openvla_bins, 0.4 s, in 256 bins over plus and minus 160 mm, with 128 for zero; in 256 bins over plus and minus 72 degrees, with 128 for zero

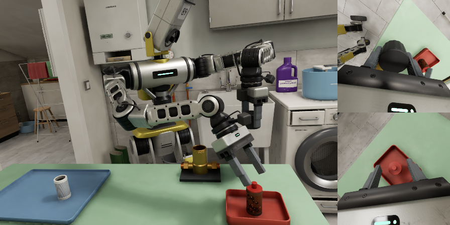R 218 160 592, 48 85 -22, -73 25 -64, 64. L 280 29 780, 9 96 27, 22 24 -95, 59. Base. Camera 443, -9 -96 -26

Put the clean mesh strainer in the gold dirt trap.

66 115 139 130 138 131 148 128 128 128 128 128 128 112 128 128 128
